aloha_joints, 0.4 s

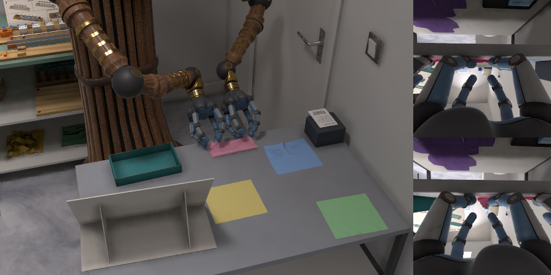R joints -5 65 -122 103 13 -112 89, 539 117 35, 85 -17 -50, 49 62 61, 47, tips 0 -32 179, 29 2 177, 0 35 178, -34 0 178. L joints 90 63 -142 126 -30 -44 40, 567 263 35, 85 -18 -50, -20 76 -61, 47, tips 0 33 179, 30 -1 178, 0 -33 179, -33 0 179. Torso joints 349. Base. Camera 1887 -675 1296, -68 39 -62, 50 86 -1
[1.578, 1.101, -2.479, 2.200, -0.522, -0.764, 0.690, 0.24, 0.000, 0.033, 0.179, 0.030, -0.001, 0.178, 0.000, -0.033, 0.179, -0.033, 0.000, 0.179, -0.092, 1.129, -2.133, 1.795, 0.235, -1.948, 1.560, 0.24, 0.000, -0.032, 0.179, 0.029, 0.002, 0.177, 0.000, 0.035, 0.178, -0.034, 0.000, 0.178, 0.349, 0.000, 0.000, 0.000]

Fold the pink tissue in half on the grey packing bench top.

[1.605, 1.140, -2.514, 2.245, -0.504, -0.775, 0.685, 0.28, 0.000, 0.038, 0.178, 0.041, 0.000, 0.180, 0.000, -0.037, 0.179, -0.037, 0.000, 0.179, -0.103, 1.106, -2.117, 1.825, 0.240, -1.985, 1.561, 0.28, 0.000, -0.037, 0.179, 0.043, -0.002, 0.180, 0.000, 0.037, 0.179, -0.037, 0.000, 0.178, 0.349, 0.000, 0.000, 0.000]
